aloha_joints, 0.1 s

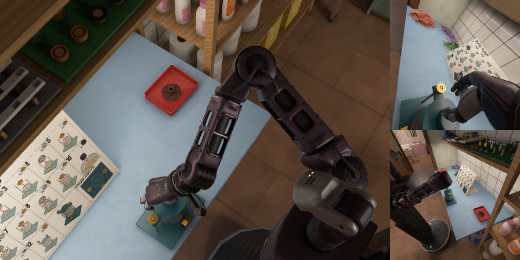R joints 112 16 -110 125 61 -54 80, 392 94 204, 1 -1 -100, 72 69 0, 36, tips 13 15 104, 20 64 106, 5 63 105, -8 34 55, -18 33 50. Torso joints 681. Base. Camera 160 277 1305, 24 -33 -91, -81 -59 1
[1.960, 0.284, -1.918, 2.185, 1.060, -0.947, 1.388, 0.44, 0.013, 0.015, 0.104, 0.020, 0.064, 0.106, 0.005, 0.063, 0.105, -0.008, 0.034, 0.055, -0.018, 0.033, 0.050, 0.681, 0.000, 0.000, 0.000]

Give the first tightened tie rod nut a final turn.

[1.982, 0.344, -1.961, 2.169, 1.134, -0.778, 1.143, 0.44, 0.012, 0.015, 0.104, 0.020, 0.064, 0.105, 0.005, 0.063, 0.105, -0.009, 0.034, 0.055, -0.018, 0.032, 0.050, 0.681, 0.000, 0.000, 0.000]
